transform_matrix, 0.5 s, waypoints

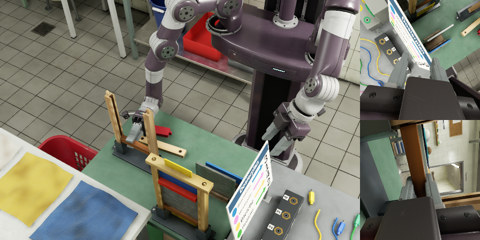R 511 -326 95, 98 21 1, -1 0 100, 23. L 478 184 377, 29 -34 -90, -67 -74 7, 43. Base. Camera 1184 375 1305, -53 -38 -76, -53 85 -5
right matrix: -0.206 -0.009 0.979 0.511 0.979 -0.002 0.206 -0.326 0.000 1.000 0.009 0.095; gripper: 0.023
left matrix: 0.689 -0.665 0.287 0.478 -0.578 -0.744 -0.336 0.184 0.437 0.065 -0.897 0.377; gripper: 0.043
base: 0.000 0.000 0.000

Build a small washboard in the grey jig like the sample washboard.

right matrix: -0.206 0.003 0.979 0.511 0.979 -0.007 0.206 -0.326 0.007 1.000 -0.002 0.092; gripper: 0.046
left matrix: 0.689 -0.665 0.287 0.479 -0.578 -0.744 -0.335 0.183 0.436 0.065 -0.897 0.377
